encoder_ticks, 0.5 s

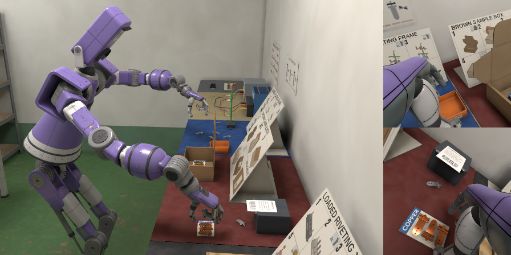R joints 81 44 -37 36 69 -55 -24, 629 -483 868, -5 3 -100, 100 3 -5, 43, tips 15 7 120, 15 87 121, 6 44 74, -10 40 66. L joints 73 73 -50 105 80 -41 29, 549 270 1009, 13 -42 -90, -98 9 -18, 43, tips 15 -7 120, 15 -86 121, 6 -43 74, -10 -40 66. Torso joints 447. Base. Camera 685 -1590 1586, -9 94 -33, 100 9 0
2969,2551,1625,2462,2833,1417,1780,43,15,7,120,15,87,121,6,44,74,-10,40,66,2874,2877,1483,3247,2963,1585,2374,43,15,-7,120,15,-86,121,6,-43,74,-10,-40,66,447,0,0,2048

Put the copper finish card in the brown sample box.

2934,2515,1633,2431,2835,1469,1758,43,15,7,120,15,87,121,6,44,74,-10,40,65,2874,2876,1482,3246,2962,1584,2375,43,15,-7,120,15,-86,121,6,-44,73,-10,-40,66,447,0,0,2048
